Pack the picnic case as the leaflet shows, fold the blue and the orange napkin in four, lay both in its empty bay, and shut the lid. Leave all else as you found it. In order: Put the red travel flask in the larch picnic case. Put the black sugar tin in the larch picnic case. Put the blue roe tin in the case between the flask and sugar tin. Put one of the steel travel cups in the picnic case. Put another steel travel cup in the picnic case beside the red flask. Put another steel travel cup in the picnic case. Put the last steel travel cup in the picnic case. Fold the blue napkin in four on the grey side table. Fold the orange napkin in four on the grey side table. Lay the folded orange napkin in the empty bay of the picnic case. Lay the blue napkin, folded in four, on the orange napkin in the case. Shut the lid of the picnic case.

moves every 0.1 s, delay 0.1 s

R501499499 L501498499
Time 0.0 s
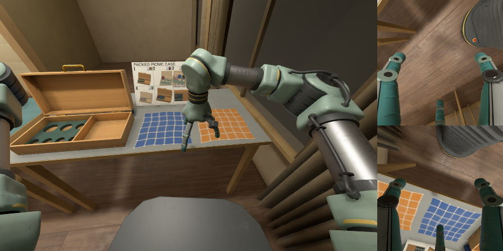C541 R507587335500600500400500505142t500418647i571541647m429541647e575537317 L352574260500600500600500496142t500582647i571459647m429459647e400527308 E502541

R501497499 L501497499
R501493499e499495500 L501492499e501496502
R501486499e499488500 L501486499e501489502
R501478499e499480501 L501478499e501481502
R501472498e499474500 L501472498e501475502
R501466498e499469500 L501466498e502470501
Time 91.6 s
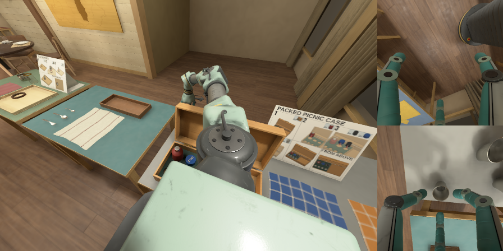C546 R501648430500600500427500431060t500462647i532519647m467519647e527561371 L418572102500600500540500592142t500582647i571459647m429459647e389525163 E433546

R501516497
R500526496
R500529497
R500524497
R501515498
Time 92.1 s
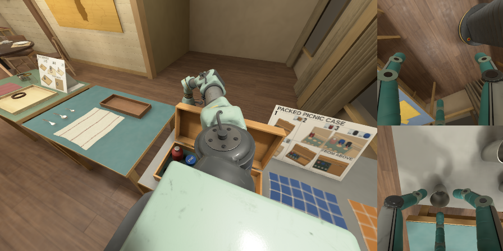C546 R501656430500600500427500432060t500462647i532519647m467519647e524565371 L418572102500600500540500592142t500582647i571459647m429459647e389525163 E433546

hold
hold
Rt500505500i496497500m505497500
hold
Rt500505500
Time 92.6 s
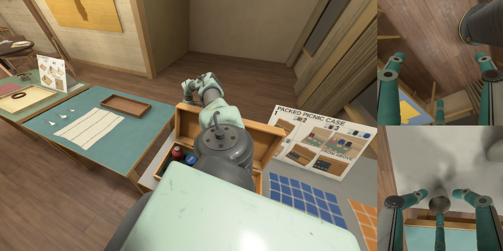C546 R501659429500600500427500431053t500465647i530517647m470517647e523568371 L418572102500600500540500592142t500582647i571459647m429459647e389525163 E433546

Rt500505500i496498500m505497500
Rt500505500i496498500m505497500
Rt500505500i496498500m505497500
Rt500505500i496498500m505497500
Rt500505500i496498500m505497500
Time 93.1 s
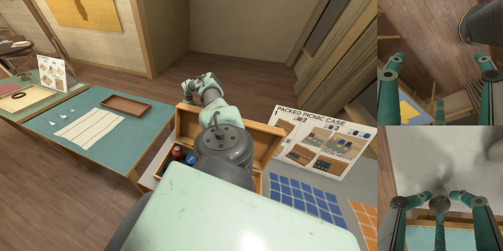C546 R501659429500600500427500431041t500471647i525514646m476514647e523568370 L418572102500600500540500592142t500582647i571459647m429459647e389525163 E433546

Rt500501500i496498500m501500500
Rt500503499i497498499m504497498
Rt500507497i491495496m510494495
R501498499t500511496i488493495m514492494
Rt500509497i491495496m511494496
Rt500508497m510494496
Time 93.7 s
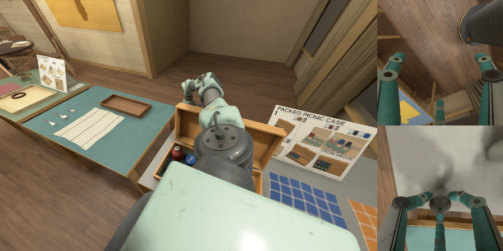C546 R501659429500600500427500431037t500474647i523513646m478513646e523568370 L418572102500600500540500592142t500582647i571459647m429459647e389525163 E433546

hold
hold
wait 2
R500497497
hold
hold
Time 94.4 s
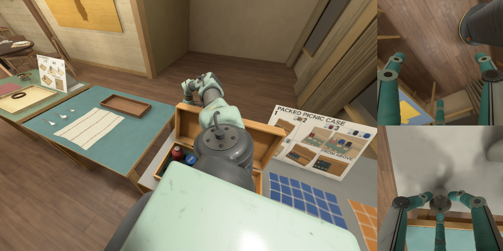C546 R501659429500600500427500431037t500474646i524513646m478513647e523567370 L418572102500600500540500592142t500582647i571459647m429459647e389525163 E433546

hold
hold
R500484499
R500469499
R498451497500499500500
R493443492500497500500
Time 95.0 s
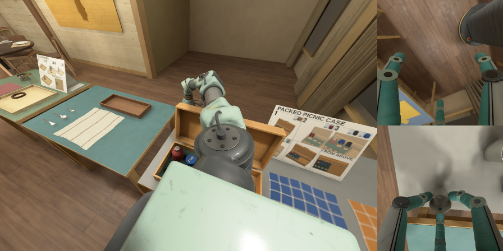C546 R501654429500600500427500431037t500474646i524513646m478513647e527563371 L418572102500600500540500592142t500582647i571459647m429459647e389525163 E433546

R478450481500490500500
R462464470500484500500t500508497i490495496m510493496
R449480461500479500500t500509497i488494496m512492495
R444490457500477500500t500510496i487493495m513491494e491492502
R444496453500476500500t500511496m514491494e485493503
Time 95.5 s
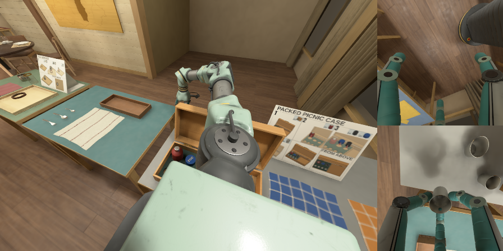C546 R488639420500600500440500420036t500474646i523514646m478513647e532556371 L417572102500600500540500592142t500582647i571459647m429459647e389526164 E433546

R446499451500476500500e481494503
R449501447500476500500e479496502
R452501445499477501500e479497502
R457501441499477501500e479497501
R461499439499478501500e478496501
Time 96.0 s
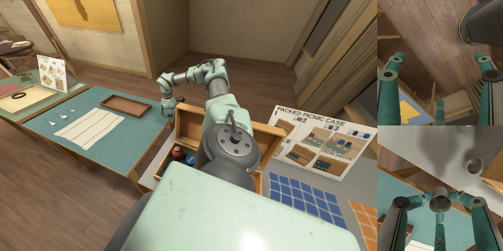C546 R469640403501600501466501406036t500474646i523513646m478512647e527554371 L418573102500600500540500592142t500582647i571459647m429459647e389526163 E433546

R468498435500479500500
R475497432500480500500
R484496429500482500500
R492495427499483500500
R501494427499485500500
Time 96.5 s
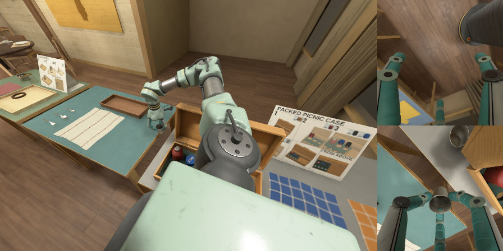C546 R456639375500600501497501400036t500474646i523513646m478512647e521553372 L418573102500600500540500592142t500582647i571459647m429459647e390526163 E433546

R509493428499487500500
R516493429500489500500e497497500
R522494431500490500500e496497500
R527495432500491500500
R530497434499492500500
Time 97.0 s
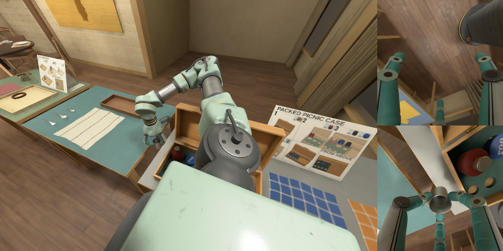C546 R460637346500600501514501401036t500474646i523513646m478512647e520552372 L418573102500600500540500592142t500582647i571459647m429459647e389526164 E433546

R531501440499493500500
R529507448499495500500i487492494m514492494
R524513462499496500500
R517517475
R509514487
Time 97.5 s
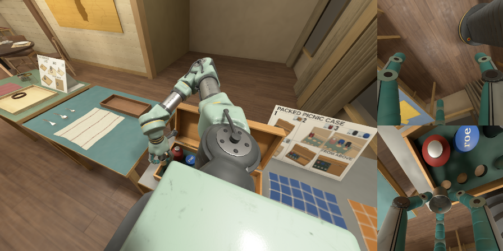C546 R470640325500600500522500403036t500474646i523513646m478513647e516556372 L418573102500600500540500592142t500582647i571459647m429459647e389526164 E433546

Rt500508497i492495497m510494496
R502502498
hold
hold
hold
hold
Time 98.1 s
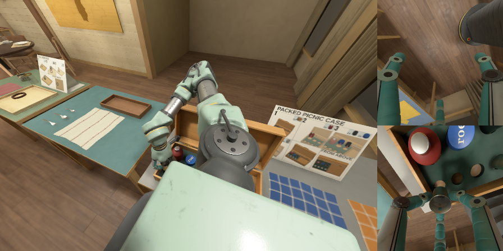C546 R472643323500600500523500403037t500474646i524513646m478513647e515557372 L418573102500600500540500592142t500582647i571459647m429459647e389526164 E433546

R501500501
hold
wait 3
R501509500e494501500
R501519500
R501524500
